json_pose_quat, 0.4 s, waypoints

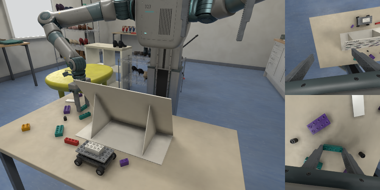R 385 -343 760, 0 0 -100, -100 0 0, 63. L 551 285 1216, 0 0 -100, 0 -100 0, 128. Base. Camera 1050 301 1249, -84 -34 -42, -39 92 3
{"right": {"position": [0.385, -0.343, 0.760], "rotation": [0.001, 0.707, -0.707, -0.001], "gripper": 0.063}, "left": {"position": [0.551, 0.285, 1.216], "rotation": [0.000, -1.000, 0.000, 0.001], "gripper": 0.128}, "base": [0.000, 0.000, 0.000]}

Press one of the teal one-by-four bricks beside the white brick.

{"right": {"position": [0.420, -0.336, 0.832], "rotation": [0.000, 0.746, -0.666, 0.000], "gripper": 0.046}}
